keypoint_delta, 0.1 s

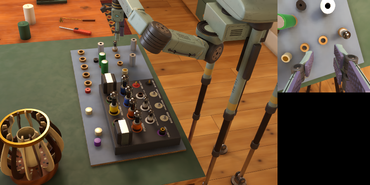R -48 812 1375, 1 100 -1, 14 1 99, 37. Base. Camera 952, 4 65 76, 100 -6 0

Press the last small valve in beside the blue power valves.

R488514541498500501498499501 B500500500
